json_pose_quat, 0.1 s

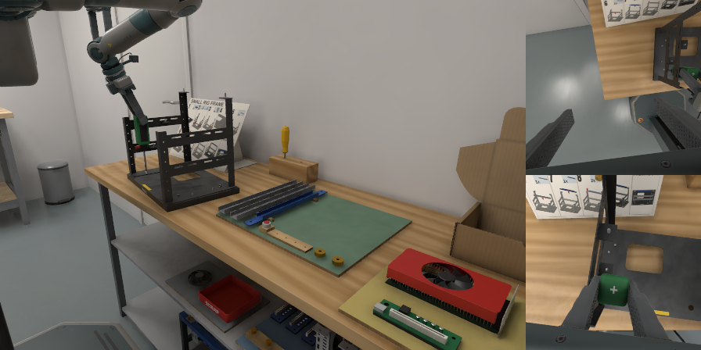R 466 127 1031, 40 0 -92, -13 -99 -5, 42. L 472 400 1306, 0 0 -100, 0 -100 0, 128. Base. Camera -76 -1058 1219, 67 68 -31, 71 -70 0
{"right": {"position": [0.466, 0.127, 1.031], "rotation": [0.013, -0.977, 0.072, -0.202], "gripper": 0.042}, "left": {"position": [0.472, 0.400, 1.306], "rotation": [0.000, -1.000, 0.000, 0.001], "gripper": 0.128}, "base": [0.000, 0.000, 0.000]}

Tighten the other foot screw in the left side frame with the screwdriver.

{"right": {"position": [0.466, 0.127, 1.023], "rotation": [0.013, -0.977, 0.071, -0.202], "gripper": 0.032}, "left": {"rotation": [0.001, -1.000, 0.000, 0.001]}}
